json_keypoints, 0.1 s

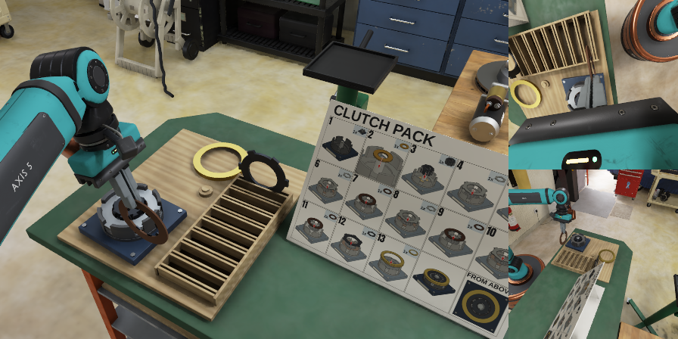R 565 201 1094, 6 -22 -97, -100 -8 -4, 2. Base. Camera 239 -284 1629, 62 44 -65, 57 -82 -1
{"arm": {"points": [557.8, 227.0, 1211.1, 575.8, 201.8, 1094.6, 553.6, 200.0, 1093.7]}, "base": [0.0, 0.0, 0.000]}

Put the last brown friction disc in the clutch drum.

{"arm": {"points": [529.3, 256.0, 1213.2, 570.7, 235.7, 1101.9, 550.9, 233.8, 1096.8]}}
